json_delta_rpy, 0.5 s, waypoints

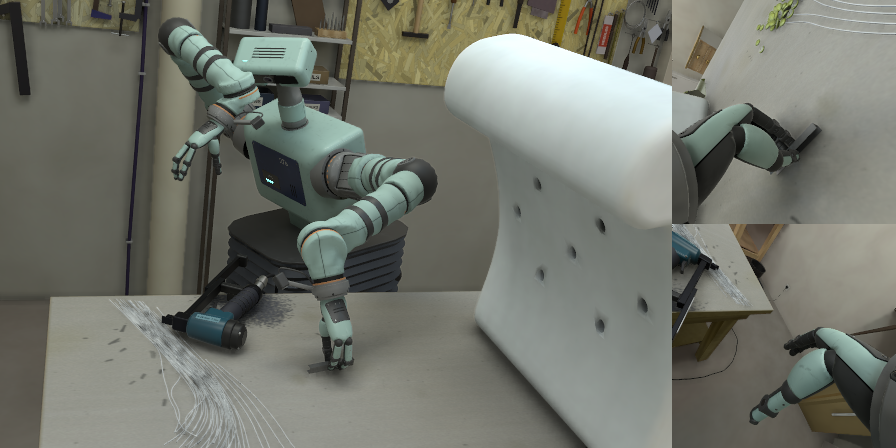R 459 90 184, 0 0 -100, 100 0 0, 81, tips 13 -10 103, 18 89 104, 3 90 105. L 515 619 16, -13 -12 -98, -18 -97 14, 4, tips 13 -29 104, 17 -46 106, 3 -47 105. Camera 1377 1440 730, -66 -66 -36, -73 66 13

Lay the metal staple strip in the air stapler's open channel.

{"right": {"position": {"x": 0.1, "y": 0.0, "z": 0.0}}, "left": {"position": {"x": -29.3, "y": -5.4, "z": 15.5}, "rotation": {"roll": -0.1, "pitch": 0.1, "yaw": 11.2}, "grip": 0.00, "thumb": {"thumb_x": 1.2, "thumb_y": -13.3, "thumb_z": -4.5}, "index": {"index_x": -0.7, "index_y": 9.1, "index_z": -3.4}, "middle": {"middle_x": 0.3, "middle_y": 3.7, "middle_z": -1.9}}}
